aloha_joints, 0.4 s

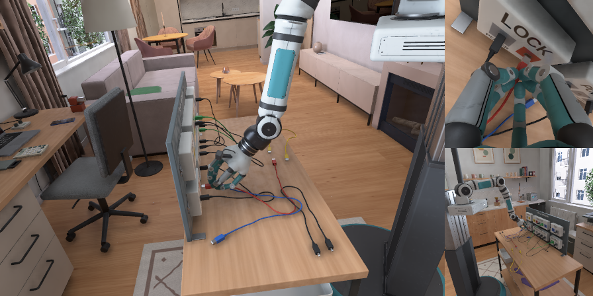R joints -48 75 91 27 -30 94, 538 444 899, 60 32 -74, 32 -94 -15, 10, tips 0 -14 145, 11 -4 145, 8 10 145, -6 11 146, -12 -6 145. Torso joints 943. Base. Camera 146 1029 1410, 45 -75 -48, -88 -47 -9
[-0.834, 1.310, 1.586, 0.468, -0.521, 1.637, 0.07, 0.000, -0.014, 0.145, 0.011, -0.004, 0.145, 0.008, 0.010, 0.145, -0.006, 0.011, 0.146, -0.012, -0.006, 0.145, 0.943, 0.000, 0.000, 0.000]

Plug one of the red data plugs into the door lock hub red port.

[-0.832, 1.323, 1.570, 0.465, -0.532, 1.645, 0.00, 0.000, -0.013, 0.146, 0.010, -0.004, 0.145, 0.007, 0.009, 0.144, -0.005, 0.008, 0.144, -0.011, -0.004, 0.144, 0.943, 0.000, 0.000, 0.000]
